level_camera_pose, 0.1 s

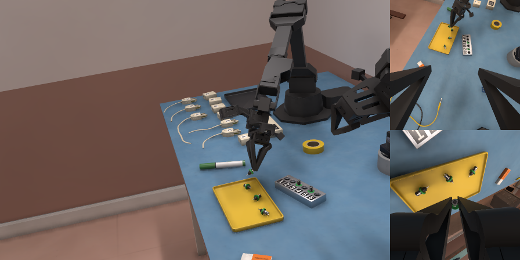R 76 527 945, -32 82 -48, 15 -45 -88, 8. L 235 335 702, -31 78 55, 88 3 47, 66. Camera 614, -6 40 92, 99 14 0
R519632486468582452515455412008 L559584426469578555588503547066

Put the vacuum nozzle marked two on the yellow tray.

R513633485458581460540478411000 L559584425
